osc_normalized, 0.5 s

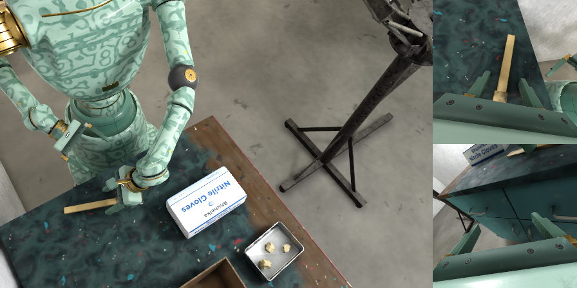R 296 -145 742, 75 48 -46, 43 -88 -22, 110. L 491 -190 800, -24 -61 -75, -93 36 1, 62. Camera 939 -266 1871, -35 37 -86, 58 81 12

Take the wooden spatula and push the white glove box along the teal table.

[0.000, 0.000, 0.000, 0.000, 0.000, 0.000, -1.00, 0.002, -0.002, -0.027, 0.000, 0.000, 0.000, -0.13]
